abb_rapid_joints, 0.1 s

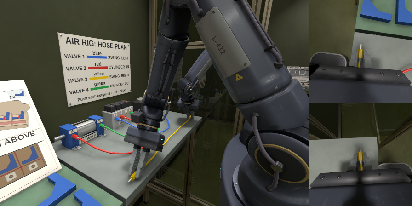R joints -9 33 -7 117 115 -56 142, 403 -305 17, 2 -53 -85, -100 -3 0, 13. L joints -20 36 -8 118 124 -59 151, 381 241 17, -2 53 -85, 100 5 0, 13. Torso joints 487. Base. Camera 140 531 320, 50 -83 -26, -85 -52 1
T_ROB_R: MoveAbsJ [-9.0,33.1,-6.7,117.4,115.3,-55.8,142.2], vmax, fine, tool0;
T_ROB_R: g_MoveTo 13.4;
T_ROB_L: MoveAbsJ [-20.2,36.5,-7.6,118.4,124.1,-58.9,151.3], vmax, fine, tool0;
T_ROB_L: g_MoveTo 13.4;
Set_torso [486.7];
Set_base [0.0,0.0,0.0];

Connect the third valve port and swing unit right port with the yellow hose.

T_ROB_R: MoveAbsJ [-9.2,32.2,-6.5,117.9,115.2,-55.9,141.3], vmax, fine, tool0;
T_ROB_R: g_MoveTo 0.4;
T_ROB_L: MoveAbsJ [-20.6,35.7,-7.3,118.9,123.8,-59.2,150.5], vmax, fine, tool0;
T_ROB_L: g_MoveTo 0.4;
